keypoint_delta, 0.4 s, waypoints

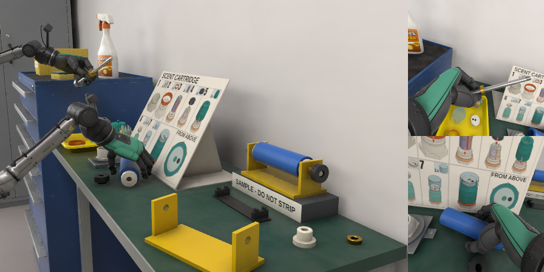R -200 319 1090, -10 89 44, 98 0 22, 64, tips 15 7 125, 21 86 125, 4 87 125, -12 87 121, -28 89 109. L -391 99 1480, 67 59 -45, -60 8 -79, 0, tips 15 -39 124, 20 -52 126, 4 -52 124, -12 -47 121, -29 -51 109. Base. Camera 342, 0 20 98, 100 0 0

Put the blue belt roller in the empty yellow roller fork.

R501503494498494512498494512t500500500i500498500m500499500r499498501l500499500 L500500500t502490497i500509497m500500501r500500500l500500500 B500500500
